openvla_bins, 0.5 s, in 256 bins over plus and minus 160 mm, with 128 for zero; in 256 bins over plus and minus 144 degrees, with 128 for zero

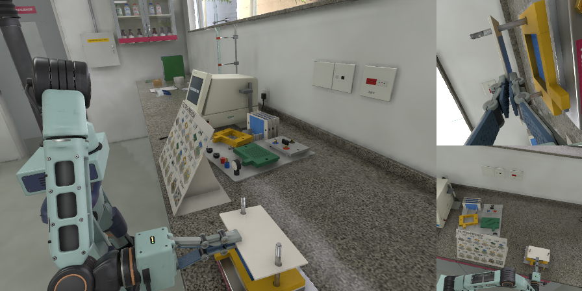R 26 193 490, 94 -11 32, -2 92 39, 2. Base. Camera 498, -7 -91 -41

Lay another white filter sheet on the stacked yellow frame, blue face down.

130 158 141 128 128 128 0 128 128 128
